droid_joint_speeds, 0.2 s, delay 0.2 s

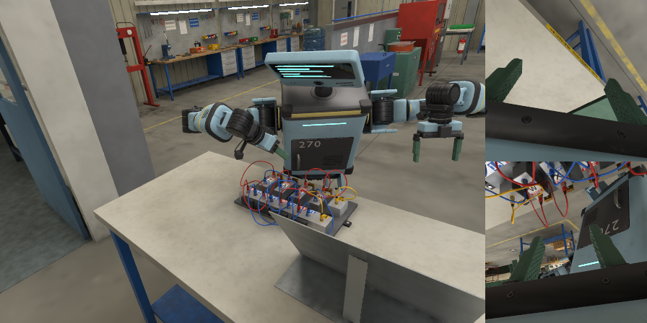R joints 137 55 -95 104 -32 90 102, 385 -186 253, -45 53 -72, -76 -65 -1, 60. L joints 138 77 -85 132 -77 101 -124, 372 336 207, 19 0 -98, 0 100 0, 110. Torso joints 418. Base. Camera 1287 -168 686, -88 -14 -45, -11 99 -10

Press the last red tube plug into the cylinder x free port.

done
